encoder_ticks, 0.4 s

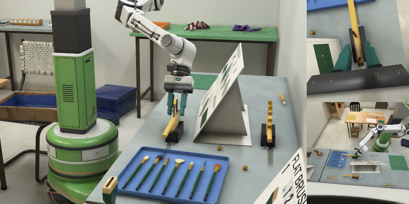R joints 94 88 -107 57 -111 57 63, 594 -669 888, 0 -53 -85, -100 -1 0, 32. Torso joints 409. Base. Camera 855 -1986 1373, -24 92 -32, 97 25 -1
3122,3052,835,2692,782,2701,2767,32,409,0,0,2048

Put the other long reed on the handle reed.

3141,3108,854,2747,810,2748,2774,40,410,0,0,2048
